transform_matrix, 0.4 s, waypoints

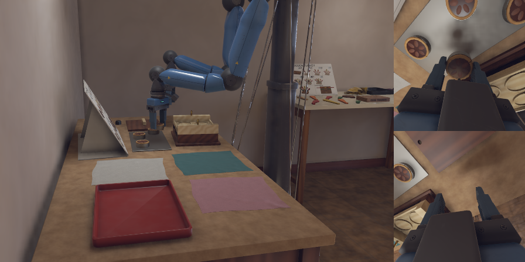R 400 -204 140, 0 0 -100, -31 -95 0, 66. L 478 88 83, 0 0 -100, -70 -71 0, 52. Base. Camera 546 1728 460, -14 -96 -24, -99 14 1
right matrix: 0.952 -0.306 0.002 0.400 -0.306 -0.952 -0.003 -0.204 0.003 0.003 -1.000 0.140; gripper: 0.066
left matrix: 0.710 -0.704 0.004 0.478 -0.704 -0.710 0.000 0.088 0.003 -0.003 -1.000 0.083; gripper: 0.052
base: 0.000 0.000 0.000

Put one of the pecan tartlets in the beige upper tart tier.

right matrix: 0.952 -0.306 0.002 0.400 -0.306 -0.952 -0.003 -0.204 0.003 0.003 -1.000 0.141
left matrix: 0.710 -0.704 0.002 0.458 -0.704 -0.710 0.001 0.086 0.001 -0.002 -1.000 0.118; gripper: 0.050
